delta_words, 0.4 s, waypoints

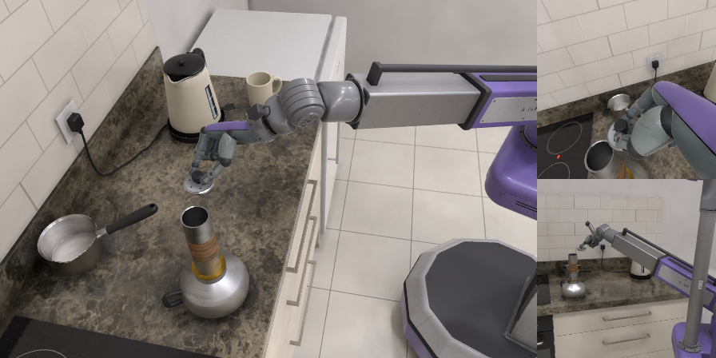R -169 624 617, -52 64 -56, -74 0 68, 0, tips 15 33 122, 15 64 122, 7 32 70, -8 28 66, -17 31 57. Base. Camera 946, -5 72 69, 100 7 0

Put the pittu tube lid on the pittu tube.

R left 1 down 1 near 13 tipaway 0 close 1t501511496i501491498m500500500r500500499l500499501 B500500500
